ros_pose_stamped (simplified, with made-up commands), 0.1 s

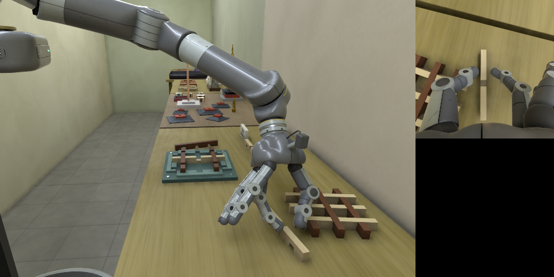R 597 -400 49, -13 -56 -82, -99 15 6, 26, tips 0 -25 175, 30 125 157, 0 24 178, -30 124 157. Camera 275 -767 378, 36 88 -32, 93 -38 0
pose: {position: {x: 0.5974, y: -0.4000, z: 0.0492}, orientation: {x: 0.629, y: -0.717, z: 0.176, w: 0.246}}
gripper: {position: 0.0257}
thumb: {thumb_x: 0.0000, thumb_y: -0.0254, thumb_z: 0.1755}
index: {index_x: 0.0303, index_y: 0.1251, index_z: 0.1565}
middle: {middle_x: 0.0000, middle_y: 0.0236, middle_z: 0.1781}
ring: {ring_x: -0.0303, ring_y: 0.1243, ring_z: 0.1569}

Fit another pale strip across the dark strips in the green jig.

pose: {position: {x: 0.5977, y: -0.3998, z: 0.0369}, orientation: {x: 0.629, y: -0.717, z: 0.176, w: 0.245}}
gripper: {position: 0.0265}
thumb: {thumb_x: 0.0000, thumb_y: -0.0261, thumb_z: 0.1753}
index: {index_x: 0.0303, index_y: 0.1255, index_z: 0.1568}
middle: {middle_x: 0.0000, middle_y: 0.0240, middle_z: 0.1776}
ring: {ring_x: -0.0303, ring_y: 0.1245, ring_z: 0.1567}
